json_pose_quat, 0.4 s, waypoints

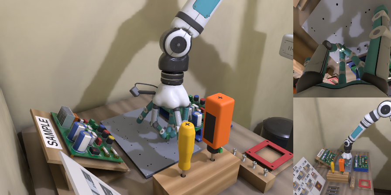R 639 90 33, 10 13 -99, -93 -35 -14, 9, tips 0 -13 145, 101 -33 139, 7 10 145, -6 10 146, -103 -34 137. Base. Camera 790 604 420, -16 -88 -45, -98 19 -3
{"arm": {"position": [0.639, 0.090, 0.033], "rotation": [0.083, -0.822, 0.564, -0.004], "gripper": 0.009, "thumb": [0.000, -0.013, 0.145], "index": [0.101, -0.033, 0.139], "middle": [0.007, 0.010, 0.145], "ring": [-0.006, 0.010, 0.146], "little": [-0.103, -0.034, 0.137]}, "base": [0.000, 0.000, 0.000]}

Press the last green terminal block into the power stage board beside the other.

{"arm": {"position": [0.604, 0.032, 0.083], "rotation": [0.074, -0.822, 0.564, 0.001], "gripper": 0.000, "thumb": [0.000, 0.001, 0.137], "index": [0.093, -0.031, 0.143], "middle": [0.000, -0.001, 0.138], "ring": [0.001, -0.002, 0.138], "little": [-0.093, -0.031, 0.144]}}
